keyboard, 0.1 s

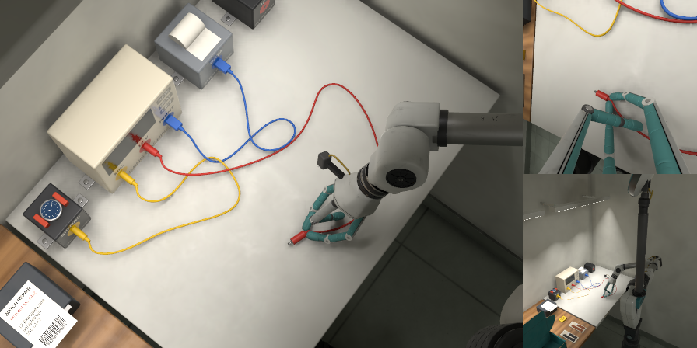R 84 1410 308, -46 86 -20, 79 50 34, 34, tips 0 54 154, 7 2 200, -8 3 200. Base. Camera 2263, 0 96 28, 100 0 0

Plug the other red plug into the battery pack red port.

> x3 middle -1 0 0
